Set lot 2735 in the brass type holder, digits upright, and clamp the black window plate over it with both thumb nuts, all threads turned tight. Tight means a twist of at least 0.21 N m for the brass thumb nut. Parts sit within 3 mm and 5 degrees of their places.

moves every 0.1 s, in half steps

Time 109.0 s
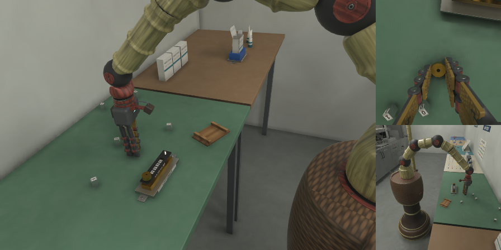C534 R446647437500600500477500403026e520513397

hold
R504498499500500500493
R502498499500500500504
hold
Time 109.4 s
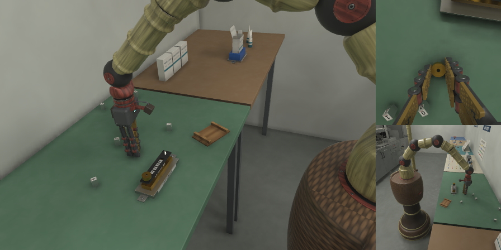C534 R447647437501600500477500403025e520513397

hold
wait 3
R504476499501496502500
R508452498501490502500
R513422494501472502500
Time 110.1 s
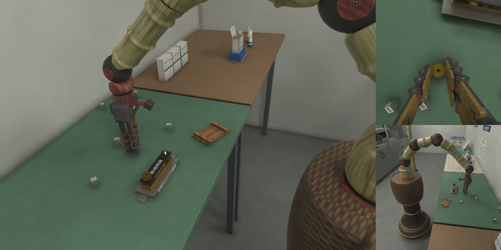C534 R447642437500600501482501402025e521510396

R522414489500454500500
R529428485500430500500
R536456480499410498500
R539482477499398498500
